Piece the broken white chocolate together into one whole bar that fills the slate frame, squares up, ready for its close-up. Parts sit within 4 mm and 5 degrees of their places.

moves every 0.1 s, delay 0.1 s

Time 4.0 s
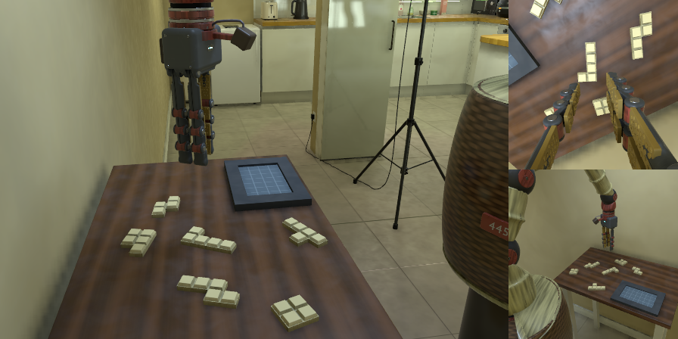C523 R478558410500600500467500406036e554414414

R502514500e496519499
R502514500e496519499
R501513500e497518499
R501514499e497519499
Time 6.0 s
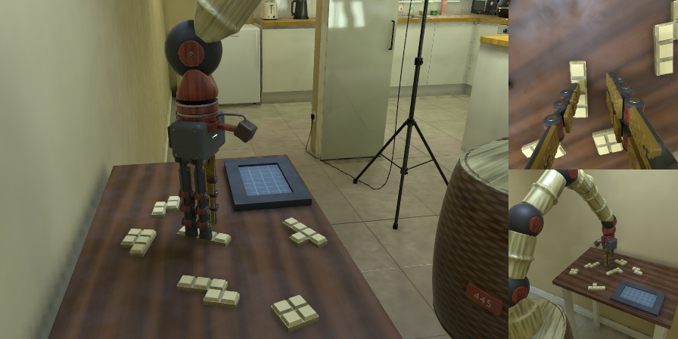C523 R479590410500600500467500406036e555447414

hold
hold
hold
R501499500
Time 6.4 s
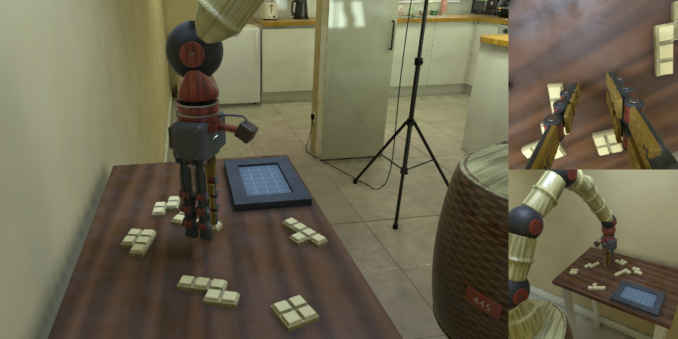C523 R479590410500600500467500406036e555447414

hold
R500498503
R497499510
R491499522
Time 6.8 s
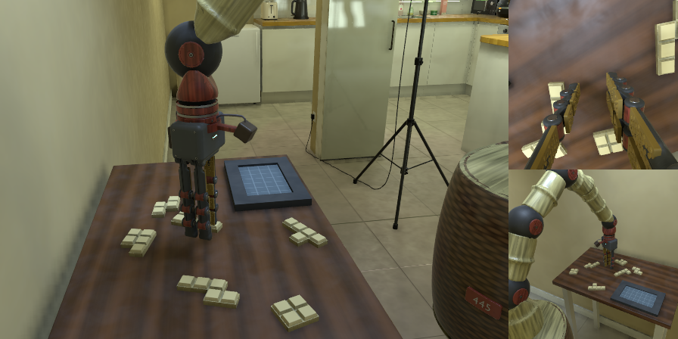C523 R478590412500600500467500406036e554448415

R484499538
R483499542500501500500
R488500531
R494500516
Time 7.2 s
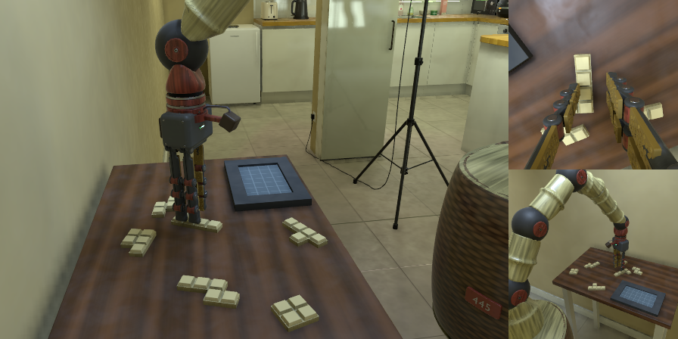C523 R471590427501600499466499406036e550452423

R499500505
R501501500
hold
hold
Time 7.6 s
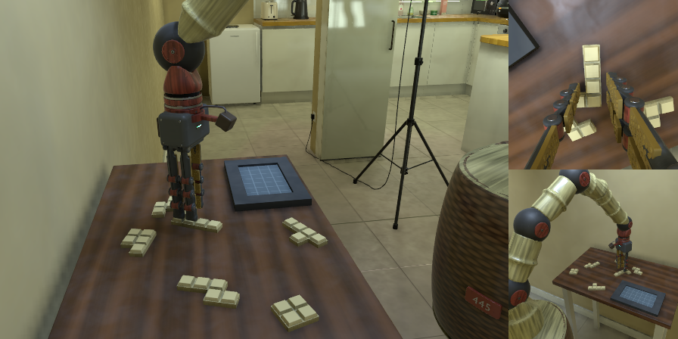C523 R470591429500600500466500406036e550453423

hold
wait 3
R503497499
hold
R502497499
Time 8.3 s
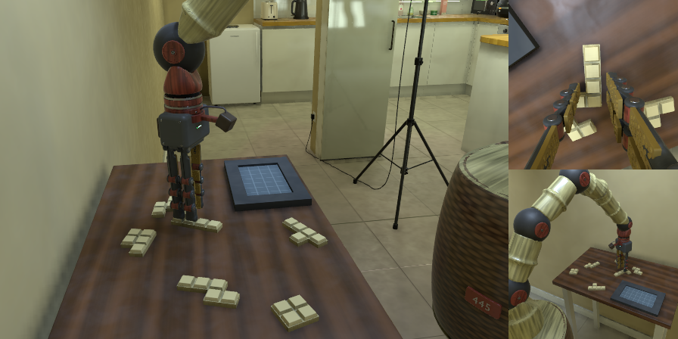C523 R471591429500600500466500406036e550452423

hold
hold
R501499500
R501503500
R501507500
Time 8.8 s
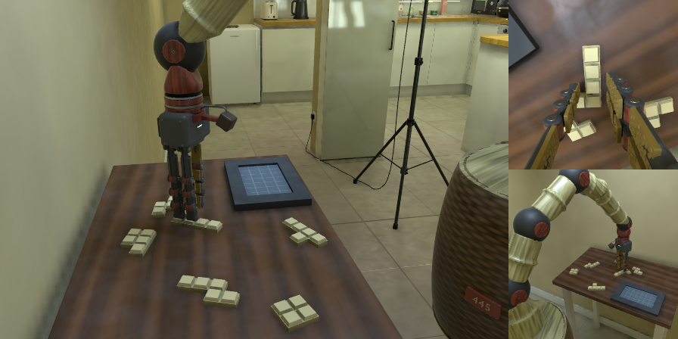C523 R471592429500600500466500406036e550453423

R501509500
R501508500
R501506500
R501503500
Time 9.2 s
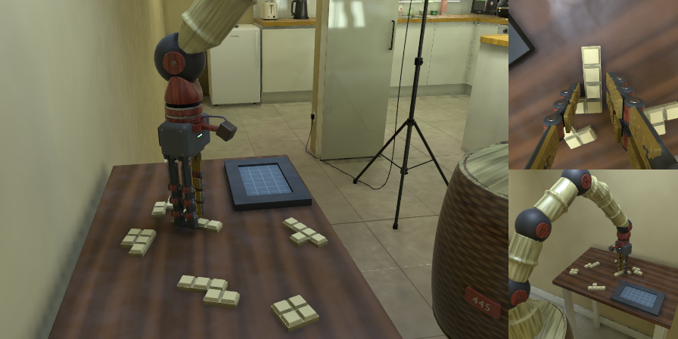C523 R470596429500600500466500406036e548455424

hold
hold
R502498500500500500479
hold
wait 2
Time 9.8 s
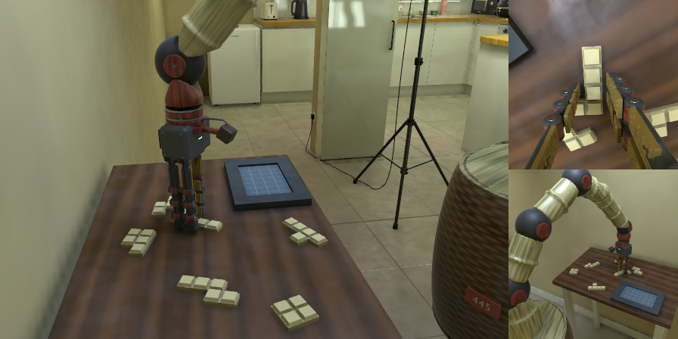C523 R470596429500600500466500406034e548455424

hold
hold
hold
hold
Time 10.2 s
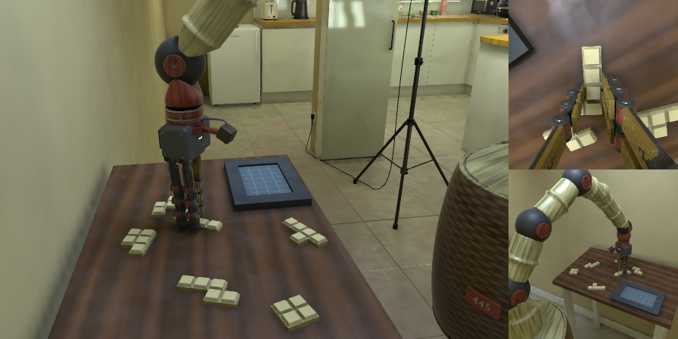C523 R470596429500600500466500406023e548455424

R501497499
R501490499
R502482500500499500500
R506477503500498500500
R511478508500496500500
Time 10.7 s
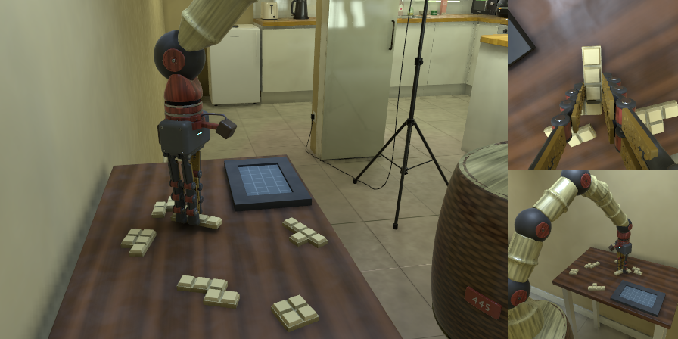C523 R471592429500600500467500406023e551452424

R521481515500492500500
R529484521500489500500
R535488525500486500500
R538493527500485500500
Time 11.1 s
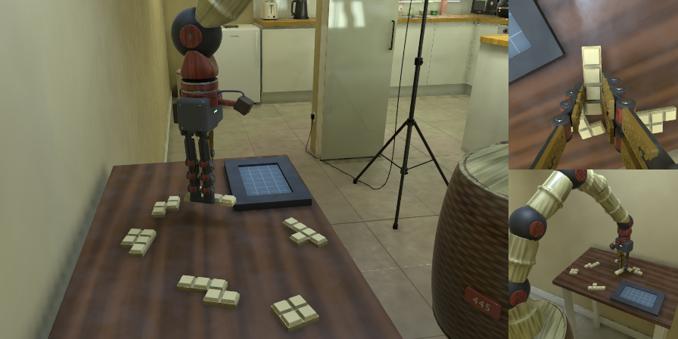C523 R480585436499600500480500402023e560444428

R539498528500485499500
R538502528501485499500
R535505526501485499500
R531505523501487500500
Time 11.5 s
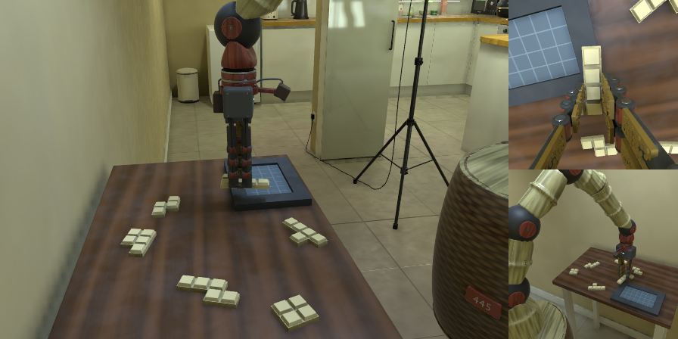C523 R497585449500600500503500400023e568439433

R524506516500491500500
R515506509500494499500
R507505504
R502503501
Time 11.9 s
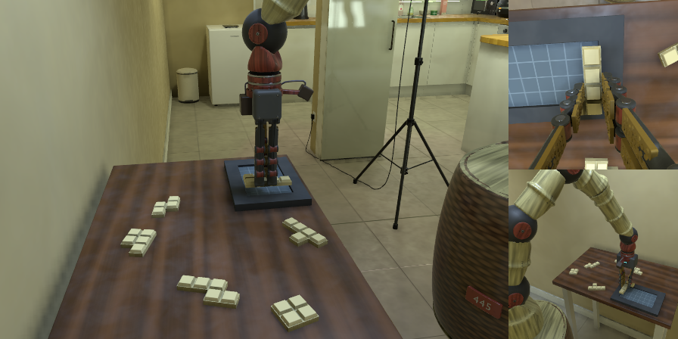C523 R505588455500600499516499401023e570439436

hold
hold
hold
R502499500
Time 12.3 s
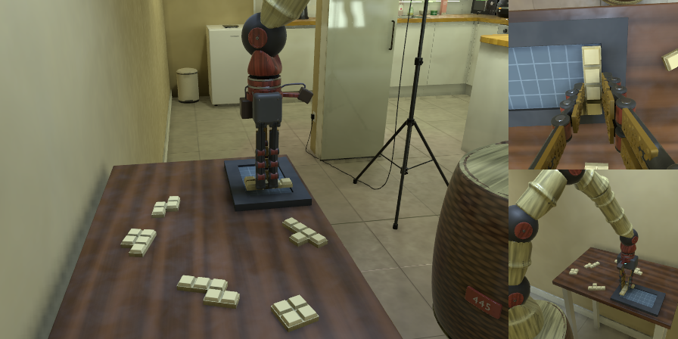C523 R505589456501600500516500401023e569439436

R502502500500500501500
R502504500
R502504499
R501503499
